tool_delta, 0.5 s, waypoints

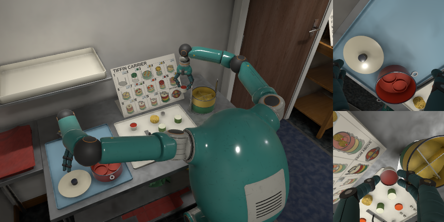R 95 895 1286, -1 100 -1, 96 0 -28, 37, tips 0 -27 145, 12 27 147, -12 27 147. L -418 934 785, 0 100 1, 34 -1 94, 126, tips 0 96 131, 12 -95 133, -12 -95 133. Base. Camera 1844, -1 65 76, 100 1 0

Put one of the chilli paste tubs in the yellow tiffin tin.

R547609497499501526486t500506499i500496500m500496499 L500500500t500499501i500500500m500501500 B500500500
